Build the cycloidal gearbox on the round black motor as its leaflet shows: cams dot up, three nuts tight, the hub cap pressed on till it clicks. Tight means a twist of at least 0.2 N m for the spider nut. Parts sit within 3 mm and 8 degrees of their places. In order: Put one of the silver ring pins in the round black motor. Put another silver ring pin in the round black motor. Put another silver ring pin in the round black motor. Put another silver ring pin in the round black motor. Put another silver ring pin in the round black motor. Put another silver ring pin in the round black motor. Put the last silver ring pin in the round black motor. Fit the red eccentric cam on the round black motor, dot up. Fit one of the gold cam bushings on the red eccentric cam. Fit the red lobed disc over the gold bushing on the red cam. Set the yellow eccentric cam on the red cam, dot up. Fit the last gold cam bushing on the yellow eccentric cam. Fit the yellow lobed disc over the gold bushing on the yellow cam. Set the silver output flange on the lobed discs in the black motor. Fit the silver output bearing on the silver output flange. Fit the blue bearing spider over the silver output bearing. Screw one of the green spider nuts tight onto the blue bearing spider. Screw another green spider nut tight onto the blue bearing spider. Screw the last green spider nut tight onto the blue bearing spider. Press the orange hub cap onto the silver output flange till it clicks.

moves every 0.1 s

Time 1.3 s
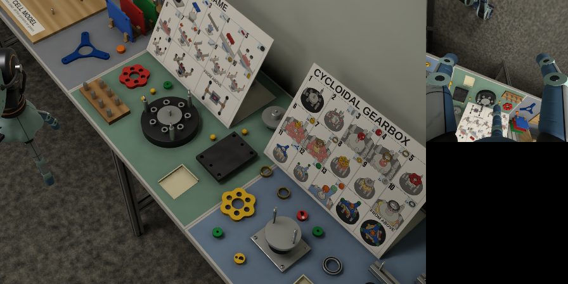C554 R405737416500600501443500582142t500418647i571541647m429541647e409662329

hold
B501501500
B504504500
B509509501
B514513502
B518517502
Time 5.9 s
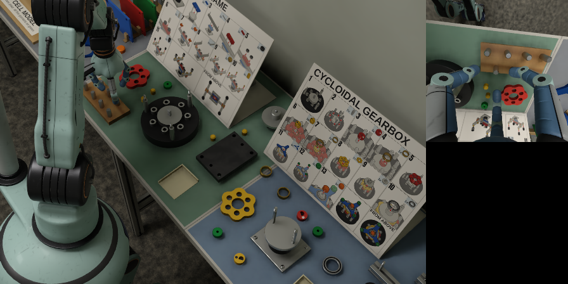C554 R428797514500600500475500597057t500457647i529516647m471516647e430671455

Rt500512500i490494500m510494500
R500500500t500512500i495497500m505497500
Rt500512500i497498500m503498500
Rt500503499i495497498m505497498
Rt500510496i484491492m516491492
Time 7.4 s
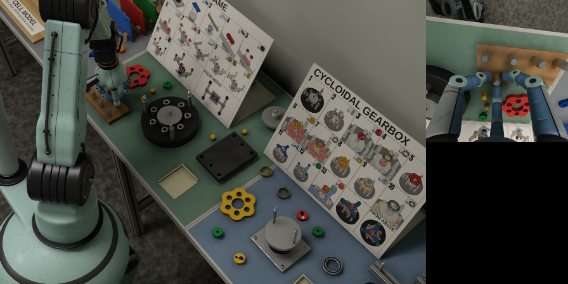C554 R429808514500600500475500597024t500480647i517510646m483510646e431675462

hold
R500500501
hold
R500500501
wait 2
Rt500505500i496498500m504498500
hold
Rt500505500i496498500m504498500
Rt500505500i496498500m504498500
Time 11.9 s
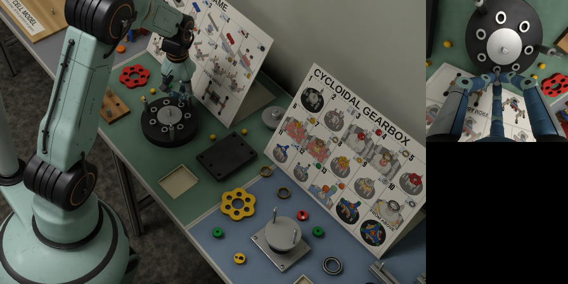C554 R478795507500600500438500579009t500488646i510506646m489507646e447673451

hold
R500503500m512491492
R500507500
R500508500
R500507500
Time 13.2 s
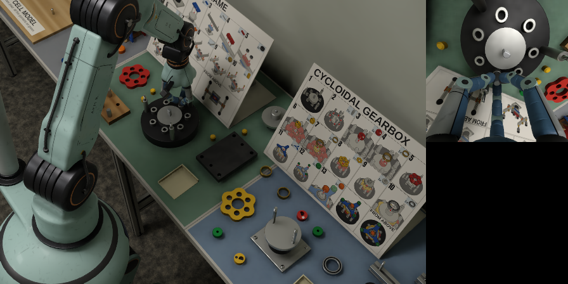C554 R478801507500600500438500579010t500487646i511506646m489507646e449676453

Rt500498500i502501500m498501500
Rt500496500i504502500m497502500
Rt500494500i505503500m495502500
Rt500495500m495502500
Rm497501500
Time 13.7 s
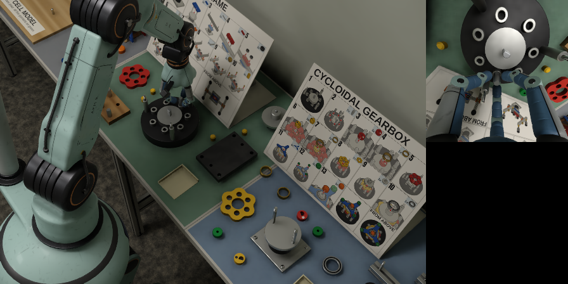C554 R478801507500600500438500579022t500481647i516509646m483509646e449675453

hold
R500495500i501500500
R500486500
R496474500
R488462499500498500500
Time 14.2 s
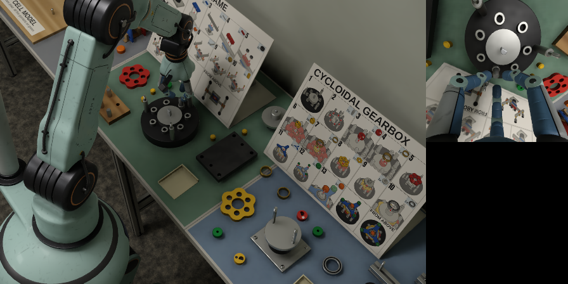C554 R477793507500600500438500578024t500480647i517510646m483510646e447673450

R472466497500495500500
R453483495500492500500
R440497495499489501500
R436502495499488501500
R438509494500487501500
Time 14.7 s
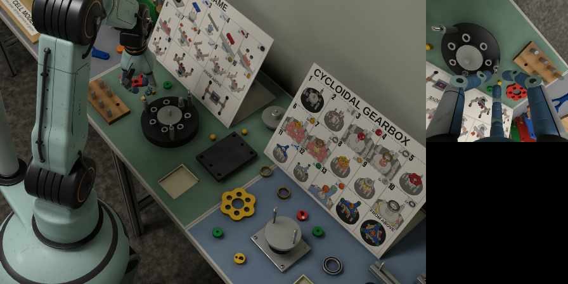C554 R449786505501600500425501566024t500480647i517510646m483510646e435666441

R442519494500487501500
R450525495500489501500
R459527496500492501500
R471524497500494501500
R483519498
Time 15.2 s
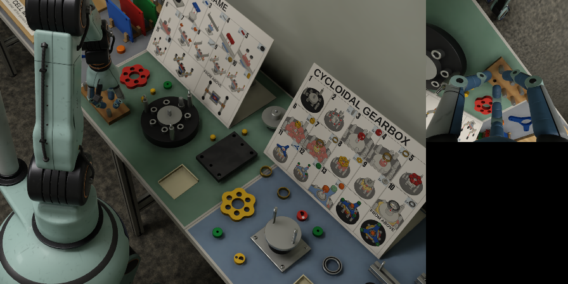C554 R426799503501600500415501553024t500480647i517510646m483510646e429667448

R492512500
R497506500
hold
hold
hold
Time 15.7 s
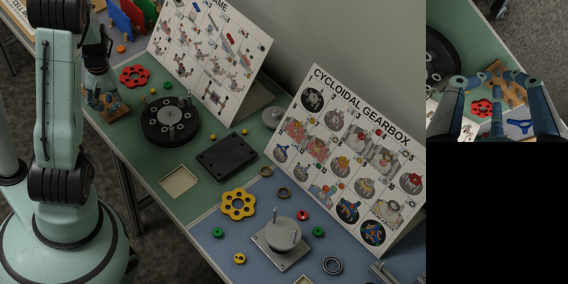C554 R425801503500600500415500553024t500480647i517510646m483510646e429669450

R499507501
R498513502
R498516502
R499514501
R500508499
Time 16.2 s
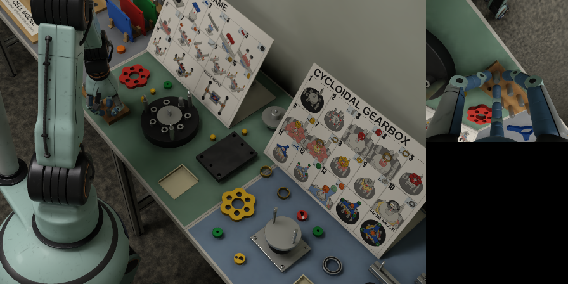C554 R424808504500600500415500553024t500480647i517510646m483510646e429671456

R500503499
hold
hold
Rt500505500i496498500m504498500
hold
Rt500505500i496498500m504498500
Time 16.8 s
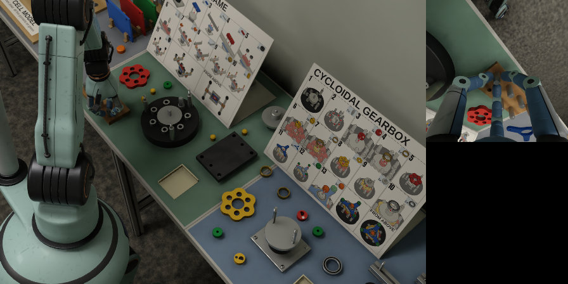C554 R424808503500600500415500553016t500485647i514508646m486508646e429672456

Rt500505500i496498500m504498500
Rt500505500i496498500m504498500
Rt500501500i496498500m504498500
Rt500503498i497498498m503498498
Rt500507496i492495495m508495495
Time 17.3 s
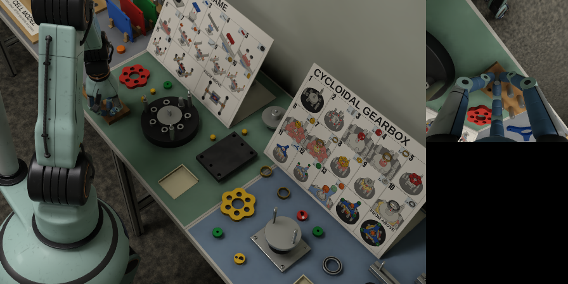C554 R424808503500600500415500553011t500487647i512507647m488507647e429672456

Rt500512494i487493492m513493492
Ri487492492
R500498500m513493492
R500492500
R502484500500499500500
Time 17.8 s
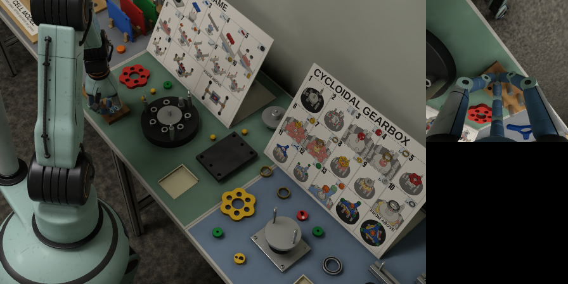C554 R424806503500600500415500553009t500488646i511506646m489507646e429671455

R510473500500497500500m512492493
R520464500500494500500
R531462500500491500500
R540464500499488500500
R545467500499486500500
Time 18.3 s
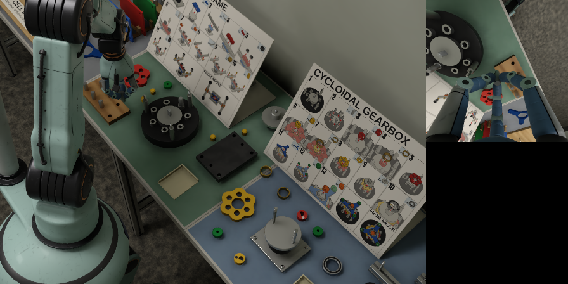C554 R440787503500600500408500538009t500488646i511506646m489507646e432665441

R546471500500486500500
R542490500500488500500
R537511500500490499500
R523526501499493499500
R508531501
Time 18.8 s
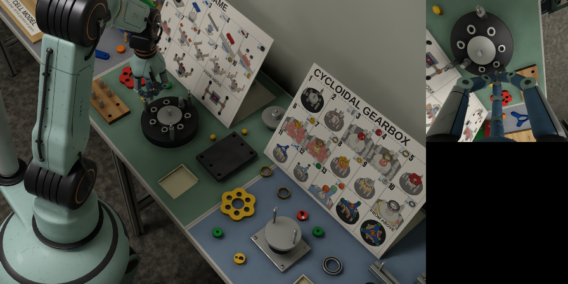C554 R458787503499600500402499521009t500488646i511506646m489507646e437666441

R500526500500499499500
R500517499
R500508499
hold
hold
R500500500
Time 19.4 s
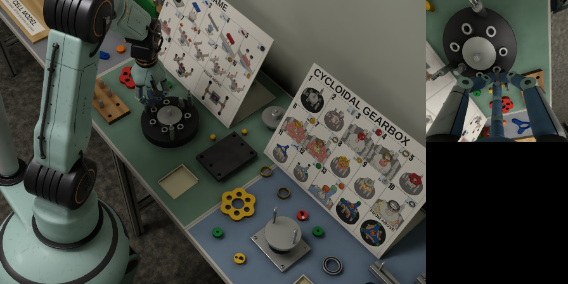C554 R458795503500600500402500520009t500488646i511506646m489507646e439668446

R500501500
R501504500i487494493
R501507500
R500508500
R500507500
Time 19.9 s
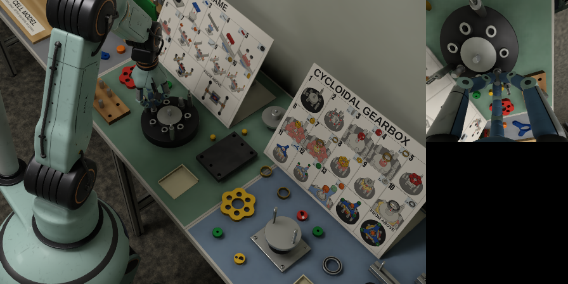C554 R458798503500600500402500520009t500488646i511507646m489507646e440669448

R500508500
R500509500
R500506500
hold
hold
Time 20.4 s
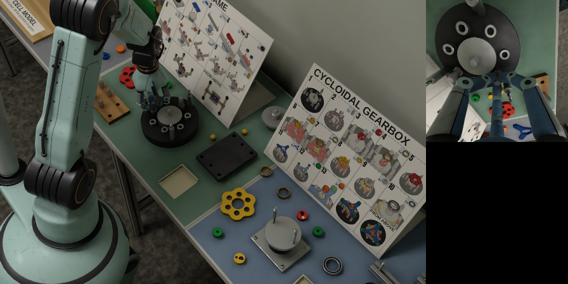C554 R458801503500600500402500520009t500488646i511507646m489507646e441671450

Rt500508496i490495494m509493494
Rt500503499i497498499m503498499
Rt500499500i501501500m499501500
Rt500497500i503502500m498502500
Rt500495500i504502500m496502500
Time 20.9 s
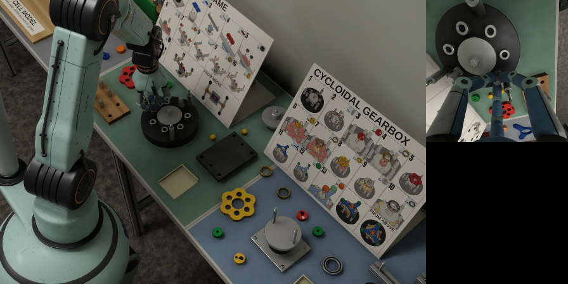C554 R458801503500600500402500520014t500486647i513508646m487508646e441671450

Rt500493500i505503500m495503500
Rt500495500i504502500m497502500
Ri502501500
R500499500
R500491500
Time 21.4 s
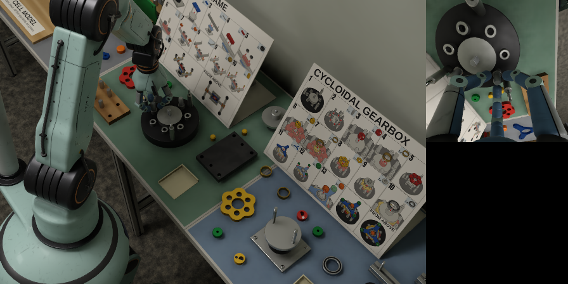C554 R458801503500600500402500520024t500480647i517510646m483510646e441671450

R499480501
R493467504500501500500
R484463508500502500500
R468479518500505500500
R454501526500508500500
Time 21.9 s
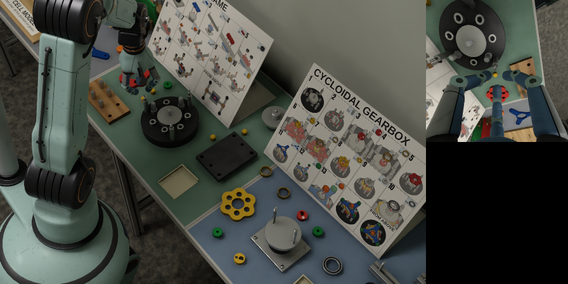C554 R448787508501600500403501526024t500480647i517510646m483510646e435666443

R448516530499509501500
R450522528500510501500
R457524523500509501500
R466522518501506501500
R477519513501503500500
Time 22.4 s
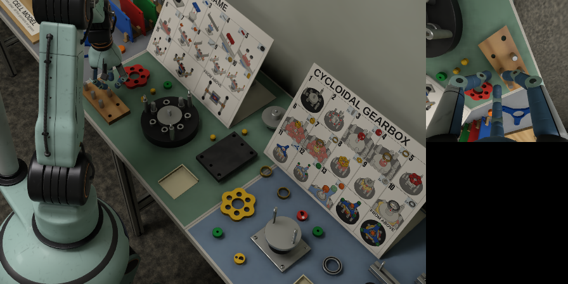C554 R426797521500600500408500539024t500480647i517510646m483510646e429673458

R488515507
R495508503
hold
hold
hold
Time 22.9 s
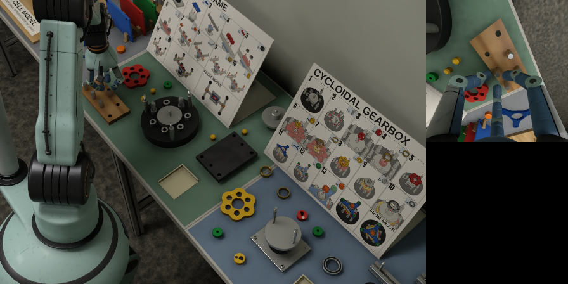C554 R423801522500600500408500540024t500480647i517510646m483510646e427675462

R499507501
R498514501
R499517501
R500515500
R500508500
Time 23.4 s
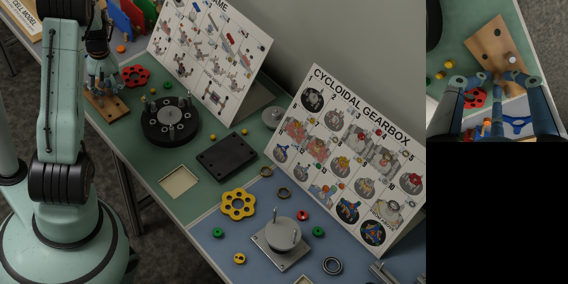C554 R422807523500600500408500540024t500480647i517510646m483510646e427678466

hold
R500500500
hold
Rt500505500i496498500m504497500
hold
Rt500505500i496497500
Rt500505500i496497500m504498500
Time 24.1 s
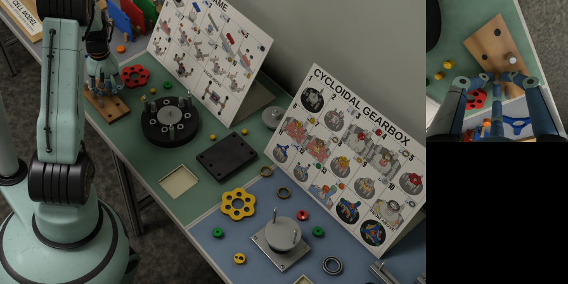C554 R422808523500600500408500540015t500485647i514508647m487508646e427678466

Rt500505500i496497500m504498500
Rt500501500i496497500m504498500
Rt500503498i496498498m503498498
Rt500507496i491495495m508495495
Rt500512494i487493491m513493492
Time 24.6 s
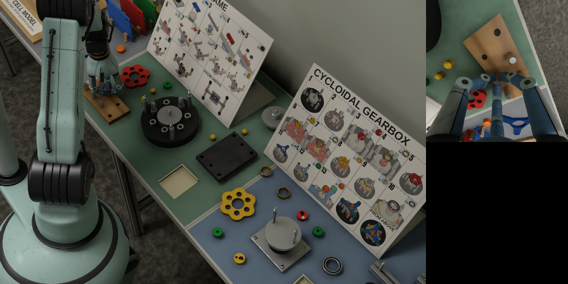C554 R422808523500600500408500540010t500487647i511507647m489506647e427678466

Ri487492491m513493492
R500499500
R500492500
R501483499
R510474491500498501500
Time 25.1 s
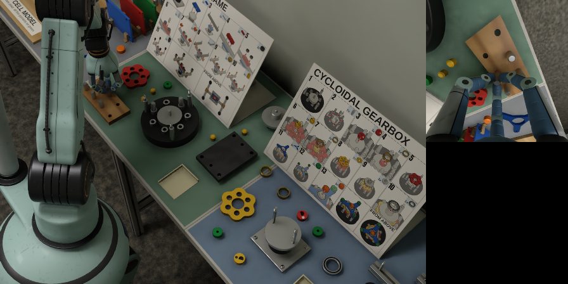C554 R423804523500600500408500540009t500488646i511506646m489506646e427677464

R521469482500495501500
R531471473500492500500
R537475468499490500500
R540476466499488500500
R540478465500487500500
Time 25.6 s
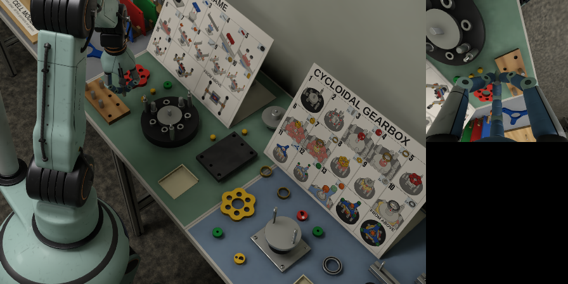C554 R439789508499600500403499525009t500488646i511506646m489506646e433667445

R542485464500487499500
R543493463499487499500
R542499464499488499500
R539505466499490499500
R529514475499494499500
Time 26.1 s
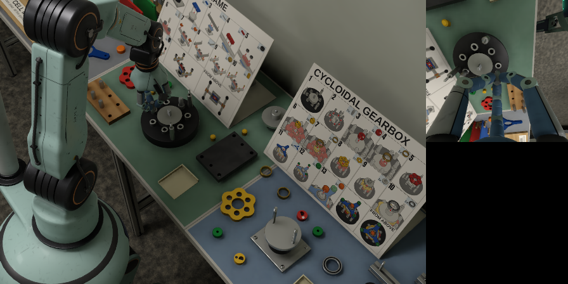C554 R462786489500600501400499503009t500488646i511506646m489506646e435663431

R518522485499497499500
R508522494
R503516499
R500509500
R500503499500500500500
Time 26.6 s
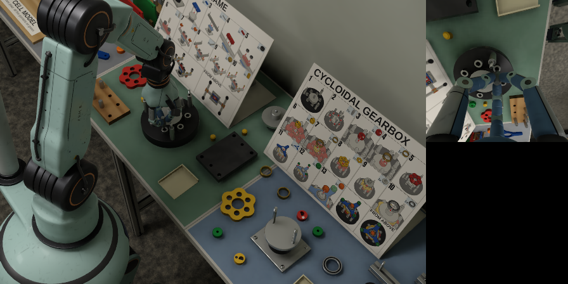C554 R467795485500600500400500500009t500488646i511506646m489506646e439665436

hold
R500500500
hold
R501503500
R502507500
R501508500
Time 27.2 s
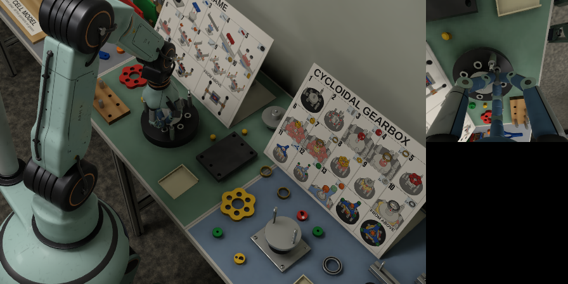C554 R467796485500600500400500500009t500488646i511506646m489506646e440666437

R500508500
R500509500
R500509500
R500506500
hold
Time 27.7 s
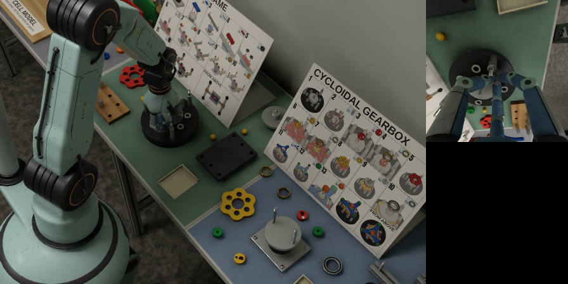C554 R467801485500600500400500500009t500488646i511506646m489506646e442667440

hold
Rt500508496i491494495m510495495
Rt500503499i497498499m503498499
Rt500499500i501500500m499500500
Rt500497500i502501500m497501500
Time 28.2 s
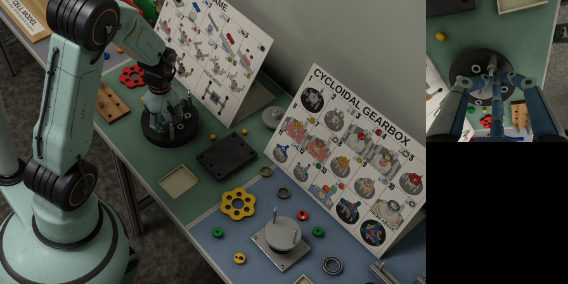C554 R467801485500600500400500500011t500487647i512507647m488507647e442667440

Rt500495500i504502500m496502500
Rt500493500i505503500m495503500
Rt500495500
Ri502501500
R500498500
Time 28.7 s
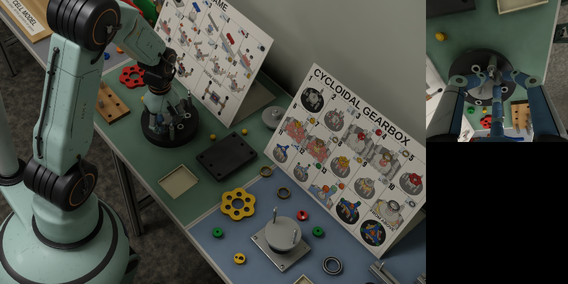C554 R467801485500600500400500500024t500480647i517510646m483510646e442667440

R500490500
R499480501
R492468504500502500500
R483463509500505500500
R466476518500512500500
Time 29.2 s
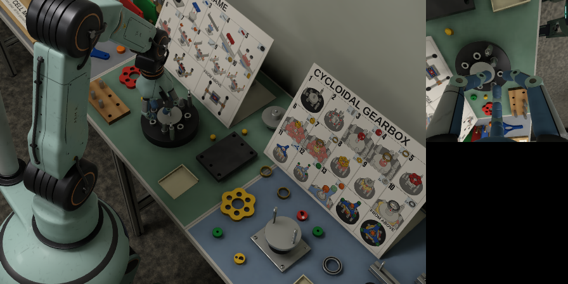C554 R464788487500600500400500503024t500480646i517510646m483510646e436663432

R452495526500519500500
R445508531500524501500
R445514530500526501500
R446518529500526501500
R448520528500524501500
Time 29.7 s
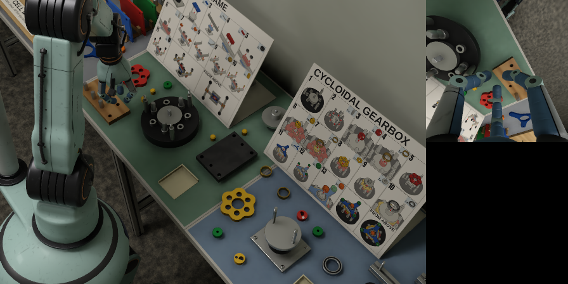C554 R433792503501600500412501548024t500480646i517510646m483510646e431665442

R455520524500519501500
R464519520501514501500
R475517514501509501500
R486514507
R494508503501502501500
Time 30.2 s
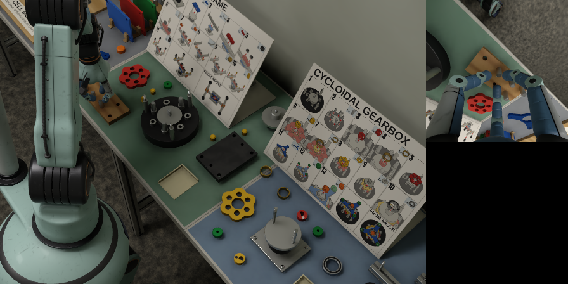C554 R418801511500600500423500564024t500480647i517510646m483510646e426671455

R499503501
R500501500500500500500
hold
hold
R499507501
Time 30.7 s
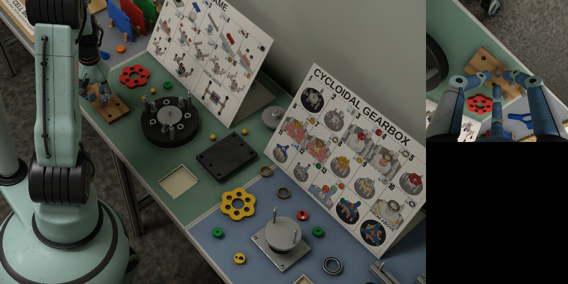C554 R418801511500600500423500564024t500480646i517510646m483510646e426671456

R498513503
R498515503
R499514501
R500509499
R500503499
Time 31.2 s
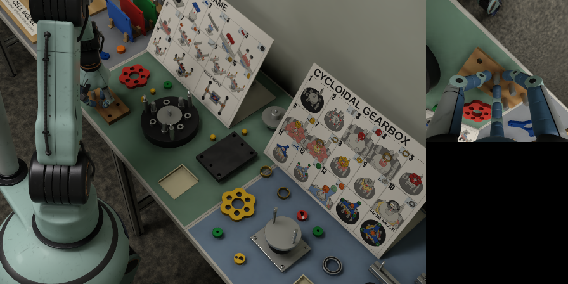C554 R417808512500600500423500564024t500480647i517510646m483510646e426674461

hold
hold
Rt500505500i496498500m504498500
hold
Rt500505500i496498500m504498500
Rt500505500i496498500m504497500
